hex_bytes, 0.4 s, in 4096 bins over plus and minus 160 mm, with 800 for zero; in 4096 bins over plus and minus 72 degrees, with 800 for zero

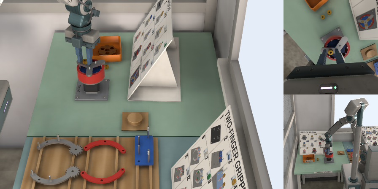R -204 976 1364, 1 100 0, 91 -1 -41, 28. Base. Camera 1104, 0 64 77, 100 0 0

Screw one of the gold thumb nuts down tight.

8008008007FD8002D0BFA800800800
